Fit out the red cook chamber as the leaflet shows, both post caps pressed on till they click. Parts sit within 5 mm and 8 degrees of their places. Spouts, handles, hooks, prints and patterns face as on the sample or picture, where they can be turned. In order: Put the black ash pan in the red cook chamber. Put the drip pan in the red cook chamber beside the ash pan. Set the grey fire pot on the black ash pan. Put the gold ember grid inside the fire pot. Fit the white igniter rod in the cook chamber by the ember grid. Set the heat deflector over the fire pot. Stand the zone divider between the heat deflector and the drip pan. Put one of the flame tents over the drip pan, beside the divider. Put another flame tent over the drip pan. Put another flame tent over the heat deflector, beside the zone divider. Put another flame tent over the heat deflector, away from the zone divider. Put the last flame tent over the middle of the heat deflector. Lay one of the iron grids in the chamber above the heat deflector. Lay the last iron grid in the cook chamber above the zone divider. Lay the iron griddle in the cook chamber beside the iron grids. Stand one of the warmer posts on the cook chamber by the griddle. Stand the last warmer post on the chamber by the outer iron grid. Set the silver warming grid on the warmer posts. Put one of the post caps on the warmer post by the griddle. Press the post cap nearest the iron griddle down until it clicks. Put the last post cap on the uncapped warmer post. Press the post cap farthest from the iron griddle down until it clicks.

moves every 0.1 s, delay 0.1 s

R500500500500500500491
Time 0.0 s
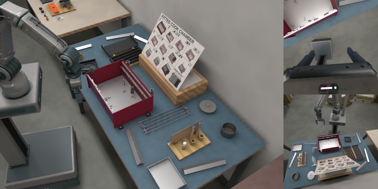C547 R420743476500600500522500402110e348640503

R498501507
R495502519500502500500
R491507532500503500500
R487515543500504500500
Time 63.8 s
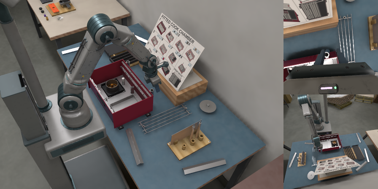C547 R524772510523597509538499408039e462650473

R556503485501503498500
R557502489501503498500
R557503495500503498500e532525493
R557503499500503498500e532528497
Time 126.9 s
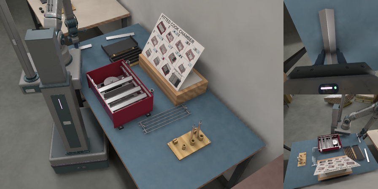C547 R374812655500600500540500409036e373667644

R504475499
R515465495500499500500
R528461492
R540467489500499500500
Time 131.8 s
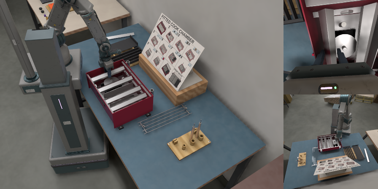C547 R443789560500600500550500413041e411649553

R500487500
R500474501
R499460501
R500450504500500500514
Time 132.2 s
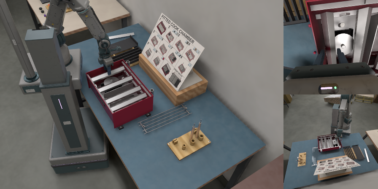C547 R443779560500600500550500413041e400644555

R500448512
R501452521500501500500
R503464534500502500500
R504477546500502501500
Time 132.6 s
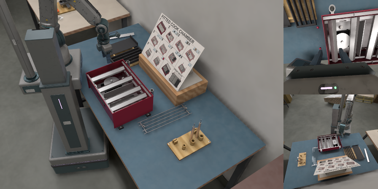C547 R444759569501600499549499413055e382637568

R504493553501502501500
R505504554501502500500
R504511553500503500500
R504514553500503500500
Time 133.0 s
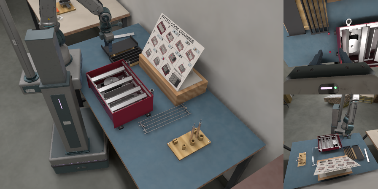C547 R445759591500600499545499411055e387638571

R504515554501503500500
R504515554501503500500e537511506
R504514553500503500500e537513511
R504514553500504500500e535515518
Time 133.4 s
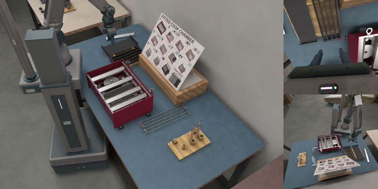C547 R448766617500600499541499409055e403643574

R504515554500504500500e532515525
R503515554501504499500e530517528
R504514554501503499500
R504514553500503500500
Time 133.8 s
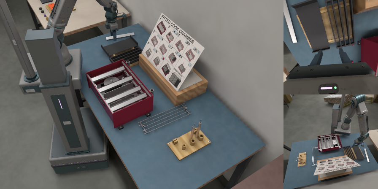C547 R449771637500600499537499407055e416650585

R504515553500503500500
R503515554500503500500
R503514553501503500500e517525535
R504514553501503499500e515526535
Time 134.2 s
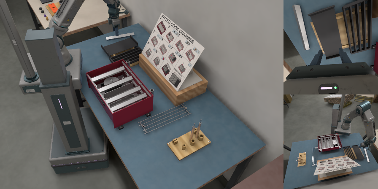C547 R451778660500600499532499405055e424660601

R504515553500503499500e513528536
R504515554500503500500
R504516553
R503517549501502500500
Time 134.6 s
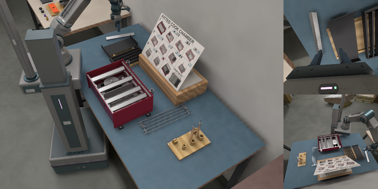C547 R453785686500600499528499404055e429673617

R502517539
R502515527500501499500
R501509514
hold
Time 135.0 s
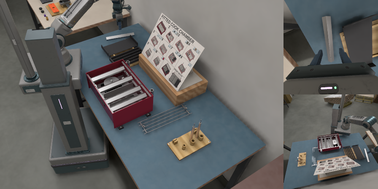C547 R453791696500600498527498404055e429683628

hold
hold
hold
hold
R501511500501500500500
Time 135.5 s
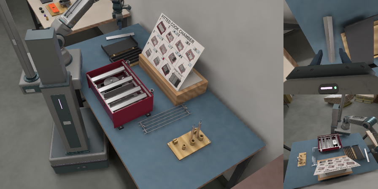C547 R453791696501600499527499404055e429683627

R501523501
R501533501e508520507
R500535501e508522508
R500533500e506521508
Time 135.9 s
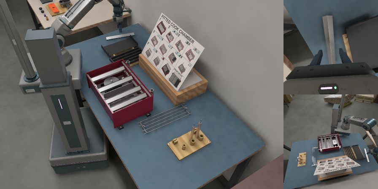C547 R454803696500600499527499404055e432690630

R500528500
R500522500
R500515500
R500507500
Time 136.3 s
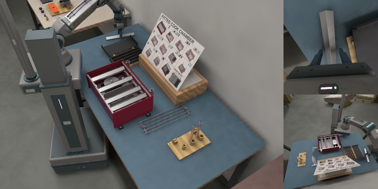C547 R454812696500600499527499404055e433696633

R500502500
hold
R500500500500500500460
R500500500500500500460
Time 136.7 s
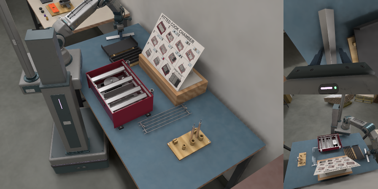C547 R454813696501600500527499404053e433697633

R500500500500500500462
hold
R500492500
R500479499
